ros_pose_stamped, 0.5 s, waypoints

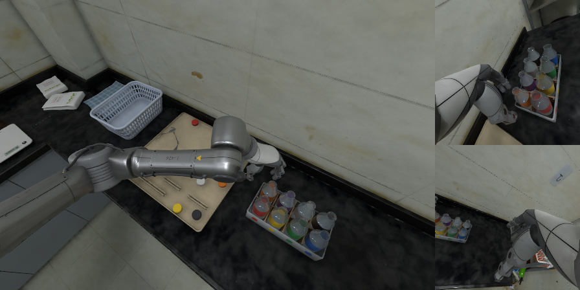R 631 -152 1206, 0 0 -100, 100 0 0, 104, tips 9 -10 133, 25 112 135, 7 113 135, -11 113 131. L 721 230 923, 0 -2 -100, -91 41 0, 57, tips 13 -14 134, 26 -87 136, 7 -88 135, -11 -43 71. Base. Camera 451 71 1470, 33 50 -80, 81 -58 -3
right_pose: {position: {x: 0.6314, y: -0.1523, z: 1.2061}, orientation: {x: -0.707, y: -0.707, z: 0.001, w: 0.001}}
right_gripper: {position: 0.1037}
right_thumb: {thumb_x: 0.0088, thumb_y: -0.0099, thumb_z: 0.1331}
right_index: {index_x: 0.0249, index_y: 0.1122, index_z: 0.1349}
right_middle: {middle_x: 0.0065, middle_y: 0.1127, middle_z: 0.1353}
right_ring: {ring_x: -0.0114, ring_y: 0.1131, ring_z: 0.1313}
left_pose: {position: {x: 0.7214, y: 0.2302, z: 0.9229}, orientation: {x: 0.543, y: -0.840, z: 0.007, w: 0.007}}
left_gripper: {position: 0.0573}
left_thumb: {thumb_x: 0.0125, thumb_y: -0.0139, thumb_z: 0.1341}
left_index: {index_x: 0.0256, index_y: -0.0871, index_z: 0.1359}
left_middle: {middle_x: 0.0068, middle_y: -0.0877, middle_z: 0.1353}
left_ring: {ring_x: -0.0107, ring_y: -0.0435, ring_z: 0.0710}
base: {forward: 0.0000, left: 0.0000, turn_left: 0.000}

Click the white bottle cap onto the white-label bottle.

right_pose: {position: {x: 0.6310, y: -0.1508, z: 1.2065}, orientation: {x: -0.707, y: -0.707, z: 0.001, w: 0.001}}
left_pose: {position: {x: 0.6087, y: 0.3738, z: 0.8584}, orientation: {x: 0.572, y: -0.820, z: 0.001, w: 0.003}}
left_gripper: {position: 0.0572}
left_thumb: {thumb_x: 0.0123, thumb_y: -0.0136, thumb_z: 0.1337}
left_index: {index_x: 0.0256, index_y: -0.0867, index_z: 0.1359}
left_middle: {middle_x: 0.0069, middle_y: -0.0874, middle_z: 0.1353}
left_ring: {ring_x: -0.0107, ring_y: -0.0440, ring_z: 0.0703}
